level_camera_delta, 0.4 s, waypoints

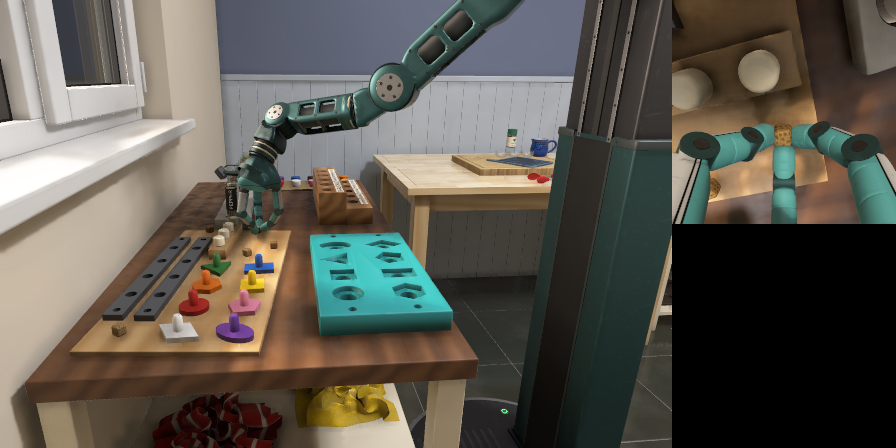R -169 327 991, 0 100 0, 69 0 73, 8, tips 0 -16 151, 12 7 151, -6 3 148. Base. Camera 1154, 0 31 95, 100 -1 0

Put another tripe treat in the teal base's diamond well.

R526467488500500500492t500506497i491495495m502499499 B500500500
